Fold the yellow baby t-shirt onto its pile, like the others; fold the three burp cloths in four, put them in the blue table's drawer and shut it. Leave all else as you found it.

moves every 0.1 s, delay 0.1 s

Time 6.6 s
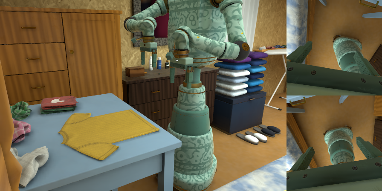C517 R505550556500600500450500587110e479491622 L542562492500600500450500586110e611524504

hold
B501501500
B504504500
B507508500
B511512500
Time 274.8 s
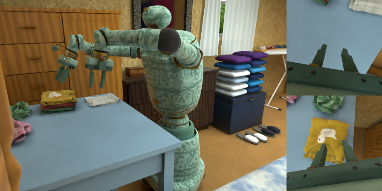C517 R387562518457586473435491575041e423532601 L445561481479598498585519549040e521510452

R484499489494513499500 L492499494501500499500
R488499491495510499500 L494499496
R491499494496507499500 L496499497
L498499498
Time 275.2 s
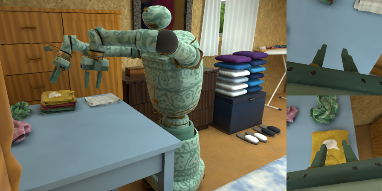C517 R381562515455586474447498585041e424531596 L442560478480598499585517549040e519511453

R499499499
hold
hold
hold
B501503500
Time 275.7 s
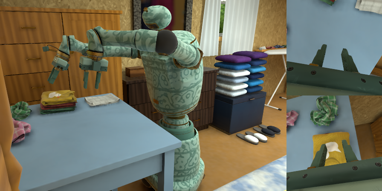C517 R379562514455585474449500586041e425531595 L441560478480598499585517549040e519511453

B504510500
B507517500
R501500498 B509524500
B511531500
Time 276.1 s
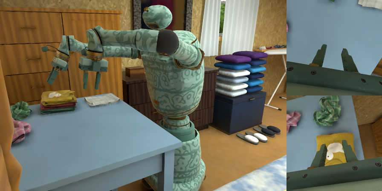C517 R380562507455585474449500586041e426532589 L442560471480598499585518549040e520511446

B514537500
B515541501
B517544501
B518547500
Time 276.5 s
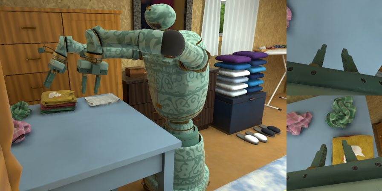C517 R383562492455585474449500586041e428532576 L445560456480598499585518549040e522511434

B518548500
B518549501
B518548501
B517545501
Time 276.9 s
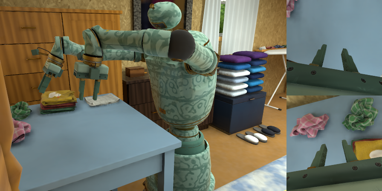C517 R387562468455585474449500586041e432532550 L449560432480598499585518549040e527511408

B516542500
B514537500
B512532500
B510526501
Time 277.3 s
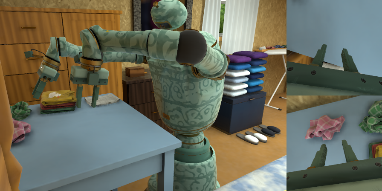C517 R389562452455585474449500586041e434532536 L451561417480598499585517550040e529511394

B507519500
B504511500
hold
hold
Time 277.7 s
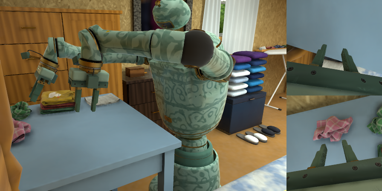C517 R391562445455585474449500586041e435532527 L452560409480598499585517550040e531511386

hold
hold
R501500500502497501500
R500501500504493502500
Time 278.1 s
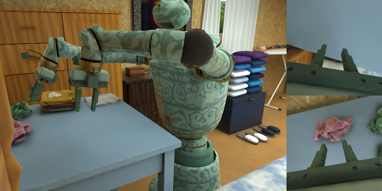C517 R391562445455585474448499585041e435532527 L452560410480598499585518550040e531511385

R500502499506489503500
R500503498507486504500
R500504498508484505500
R500504498508484505500
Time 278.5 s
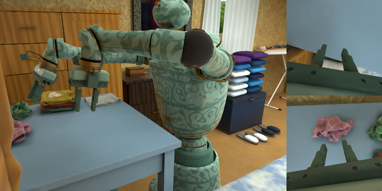C517 R390564445455585474433487573041e436532526 L452560410480598499585518550040e531511385

R500505498508485505500
R500505498508485504497
R499506499508484504500
R499506499508484505500
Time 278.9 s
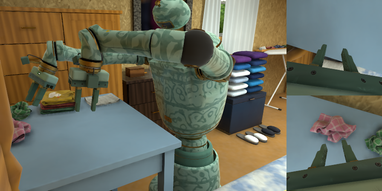C517 R390566444456586474420475554038e436534525 L452560410480598499585518550040e531511385

R500506498508485505500
R500506498508485505500
R500506498508484505500
R500507498508484504500
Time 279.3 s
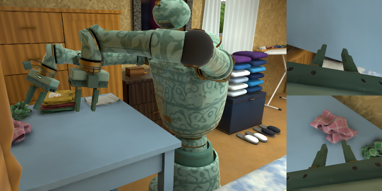C517 R390569443455586474412464531038e437535525 L452560410480598499585518550040e531511385

R500508498508484504500
R500508498508485504500
R500509499508485505500
R500509499508484505500
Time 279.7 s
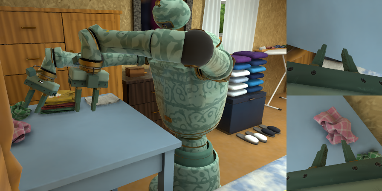C517 R389572442456586474410457509038e437536523 L452560410480598499585518550040e531511385

R500509499508484504500
R500510498508484504497
R500511498508485504500
R500511498508485505500
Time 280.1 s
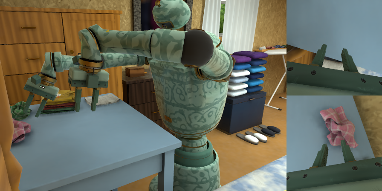C517 R389577441457586475414452483035e437538523 L452560410480598499585518550040e531511385

R501510499507485504500
R501509499506487503500
R500507500505490503500
R500506499504493503500
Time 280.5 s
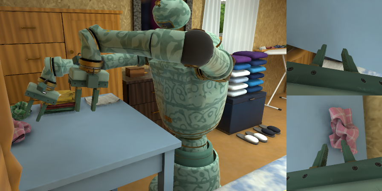C517 R389581441457587475422450462035e438541522 L452560410480598499585518550040e531511385

hold
R501500500500499500500
hold
hold
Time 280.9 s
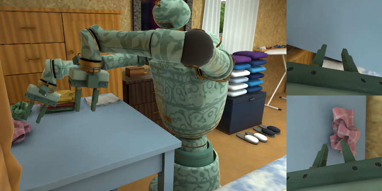C517 R389582441457587475425450457035e438541522 L452560410480598499585518550040e531511385

R499502498
R498506496
R497510495
R496512494
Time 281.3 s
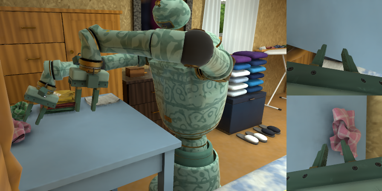C517 R388585439457587475425450457035e439542519 L452560410480598499585518550040e531511385

R495513495
R496512497
R497509498
R498506499
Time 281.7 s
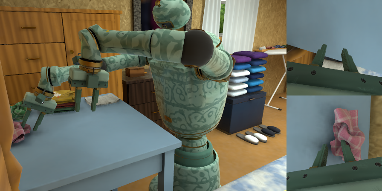C517 R386590437457587475425450457035e441544516 L452560410480598499585518550040e531511385

R499503500
R500501500
hold
hold
R501500500500500500494
